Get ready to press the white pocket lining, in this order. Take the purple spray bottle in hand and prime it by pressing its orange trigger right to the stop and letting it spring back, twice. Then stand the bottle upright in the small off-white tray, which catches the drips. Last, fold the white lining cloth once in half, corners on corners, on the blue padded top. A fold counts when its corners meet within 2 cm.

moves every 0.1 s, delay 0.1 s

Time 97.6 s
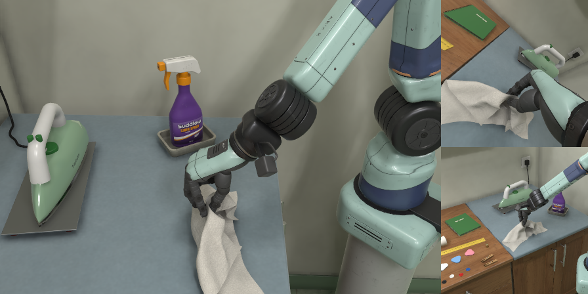C535 R492640402489599501401489505000t516537625i527549625m509552626r490543556l478542551e579525444

R476526503
R481524503500500500500
R485521503500500496500
R491513502
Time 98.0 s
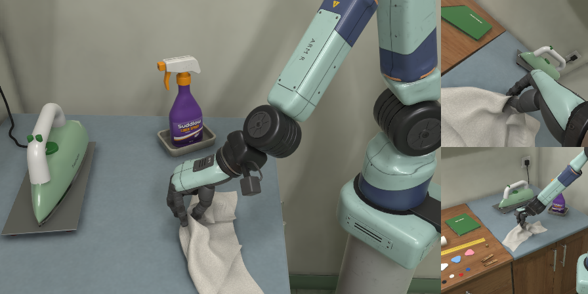C535 R484647403483599501402483505000t516537625i527549625m509552626r490543556l478542551e567528442

hold
R499502501500500499500
hold
hold
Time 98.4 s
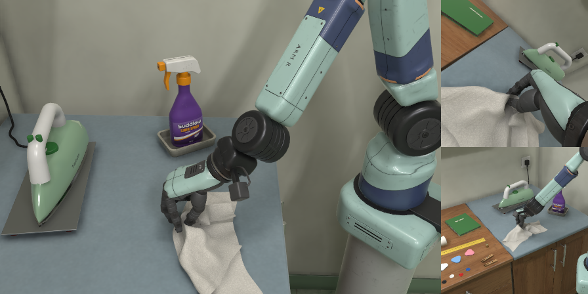C535 R483650403486599501401486505000t516537625i527549625m509552626r490543556l478542551e565529442

hold
hold
R499500500t502526489i494491496m496489493r499500501l500500501
R498500500t500508496i497503500m497502497r500499504l501498502
R496500500t500488499i499520501m499515499r500498508l500499504
